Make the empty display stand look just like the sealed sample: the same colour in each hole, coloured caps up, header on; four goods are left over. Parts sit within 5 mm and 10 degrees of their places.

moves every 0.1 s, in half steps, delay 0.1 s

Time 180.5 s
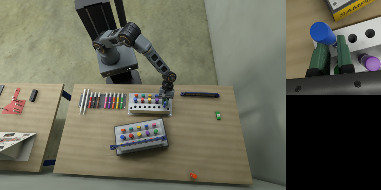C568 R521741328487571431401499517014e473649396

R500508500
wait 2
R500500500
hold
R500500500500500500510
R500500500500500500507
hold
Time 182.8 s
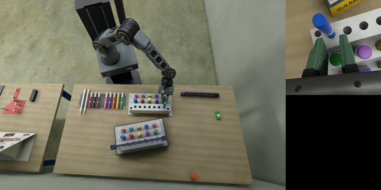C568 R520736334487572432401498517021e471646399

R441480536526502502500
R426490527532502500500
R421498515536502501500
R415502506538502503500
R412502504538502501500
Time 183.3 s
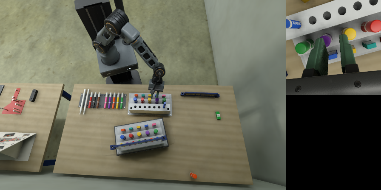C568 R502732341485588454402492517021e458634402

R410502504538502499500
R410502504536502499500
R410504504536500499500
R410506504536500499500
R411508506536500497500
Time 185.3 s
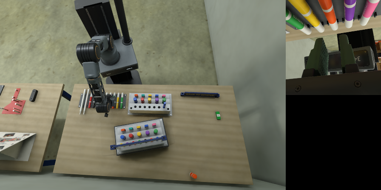C568 R425755348503578562400500504021e422647368

hold
R500520500
R500540500
R500542500
R500536500
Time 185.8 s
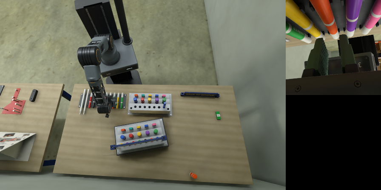C568 R425761348503578562400500504021e422651365

R500528500
R500520500
R500510500
hold
hold
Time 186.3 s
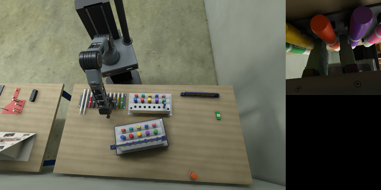C568 R425767348503578562400500504021e422655362

R500500500500500500479
hold
hold
hold
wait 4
R502476500498500500500
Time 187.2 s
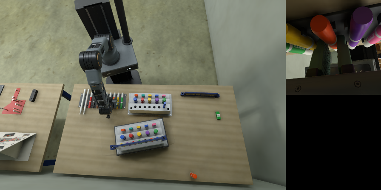C568 R425767348503578562400500504014e422655362

R504452500496500498500
R516444503488498495500
R528450504478498492500
R538454503471498488500
R542456503467498486500
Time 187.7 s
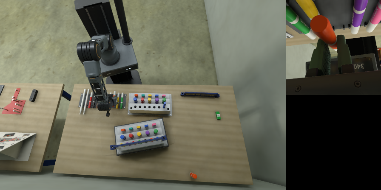C568 R429756349505584554400504503014e423644370

R546460503467498488500
R548466501467498488500
R550468500465498488500
R552468500465498486500
R552468500467498486500
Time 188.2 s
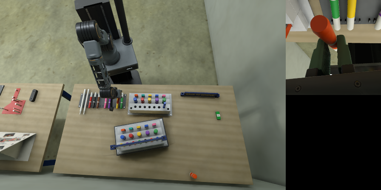C568 R441746349515596525401516498014e426630388

R552468496467498488500
R554468496465498488500
R556466496465498488500
R557464494465498490500
R559464492465498490500
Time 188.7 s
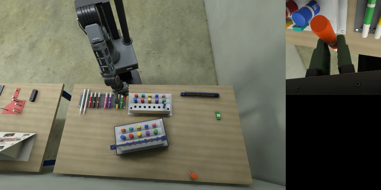C568 R456737349526596493404525489014e427623403

R561462492465498490500
R561460490465498492500
R565458487464498493500
R570458481464500495500
R576462473464502497500
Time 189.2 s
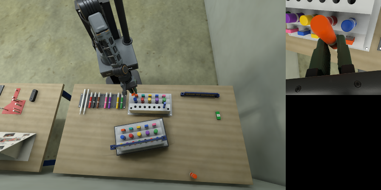C568 R473726346534586462406527478014e428620414

R583468466464502503500
R589480458465504510500
R591494454469506512500
R591512454473506514500
R585528456475508516500
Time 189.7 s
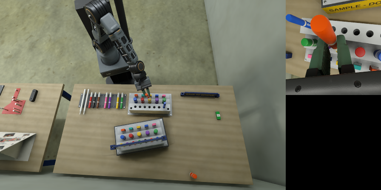C568 R496720336528571435404514474014e440623409

R571538465481508513500
R552540476485504509500
R527536486492502505500
R508532495
R500518498
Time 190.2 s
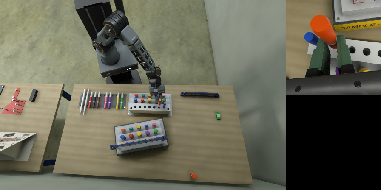C568 R512730328517562423402499478014e459635400

R498506500
hold
hold
R500504498
R500510498
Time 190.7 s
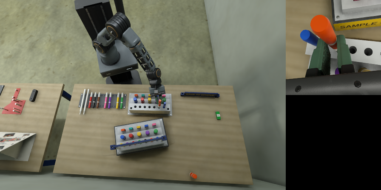C568 R512732328517562423402500478014e460636399

R500516500
R500520500
R500524500
R498528500
R500530500
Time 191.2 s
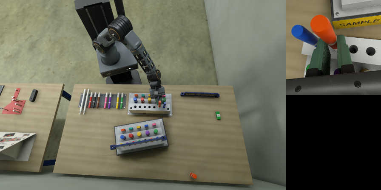C568 R512738328517562423402500478014e462639397

R500528500
R500518500
R498510500
hold
hold
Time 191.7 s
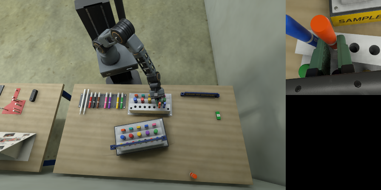C568 R512743328517562423402500478014e465642395

hold
R500500500500500500510
R500500500500500500507
hold
hold
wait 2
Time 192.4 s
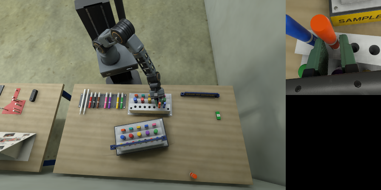C568 R512743328517562423402500478021e465642395

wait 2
R497484512
R492468524
R482460529502498498500
R470462528508498497500
R444472528517498493500
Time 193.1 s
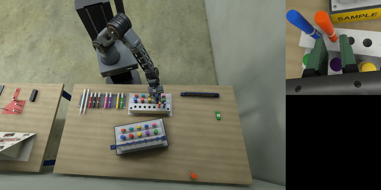C568 R509736333518563424403501477021e461637399

R422482529525496492500
R408488528529496492500
R402496529533496492500
R398502527536496495500
R398506521536498497500
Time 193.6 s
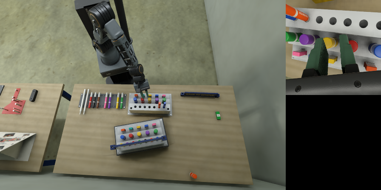C568 R486732341526578443404514476021e442625406

R403514513536500499500
R403522507538500501500
R406528501538502505500
R406530499538502507500
R410528498538502507500
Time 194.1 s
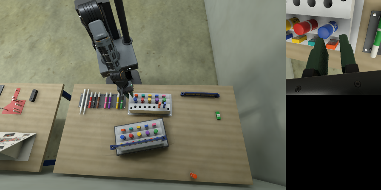C568 R461736343526593473404521482021e429622406

R410526494537502509500
R412526494535502510500
R412526494535504510500
R412524494535504508500
R412524492537502509500
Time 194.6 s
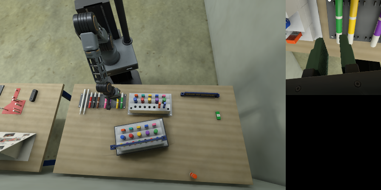C568 R437743342519598505402519491021e424627394

R414522492537502511500
R414522492535502510500
R412522494535502510500
R412522494535502510500
R414520494535502510500
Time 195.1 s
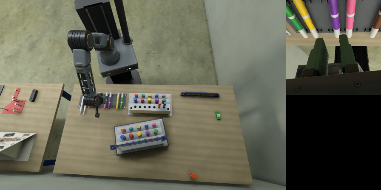C568 R413748341512592538401513499021e415637378

R414520494535502512500
R414520494535502512500
R418520496533502510500
R430518499528502508500
R446518504522502508500
